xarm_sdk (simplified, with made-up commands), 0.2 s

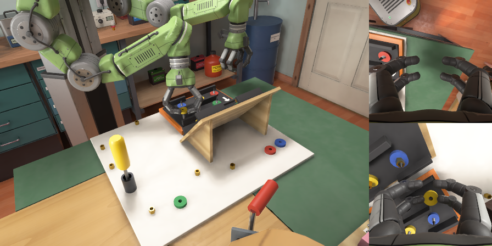R 384 -144 66, 10 -29 -95, -95 -33 0, 17, tips 18 -21 129, 18 12 128, -18 21 130, -18 -20 130. L 506 166 94, 0 0 -100, 51 86 0, 39, tips 18 28 131, 18 -28 131, -18 -28 131, -18 28 131. Base. Camera 636 -791 529, -29 76 -59, 95 31 -7
right.set_servo_cartesian([384.2, -143.6, 65.9, 179.8, -18.0, -70.9])
right.set_gripper_position(116)
right.move_thumb(18.4, -21.0, 129.1)
right.move_index(18.4, 12.2, 128.0)
right.move_middle(-18.4, 20.6, 130.5)
right.move_ring(-18.4, -20.3, 130.4)
left.set_servo_cartesian([506.2, 166.0, 94.3, -179.9, 0.1, 149.5])
left.set_gripper_position(266)
left.move_thumb(18.4, 27.8, 131.0)
left.move_index(18.4, -27.7, 130.6)
left.move_middle(-18.4, -28.3, 130.7)
left.move_ring(-18.4, 27.8, 130.7)
base.move(0.0, 0.0, 0.0)

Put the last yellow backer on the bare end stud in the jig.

right.set_servo_cartesian([384.8, -143.3, 55.6, 179.9, -18.0, -70.9])
right.set_gripper_position(118)
right.move_thumb(18.4, -21.9, 129.5)
right.move_index(18.4, 12.0, 127.8)
right.move_middle(-18.4, 14.0, 128.1)
right.move_ring(-18.4, -13.3, 127.8)
left.set_gripper_position(264)
left.move_thumb(18.4, 27.7, 131.0)
left.move_index(18.4, -27.6, 130.9)
left.move_middle(-18.4, -28.8, 130.9)
left.move_ring(-18.4, 28.9, 131.1)
base.move(0.1, -0.1, 0.0)
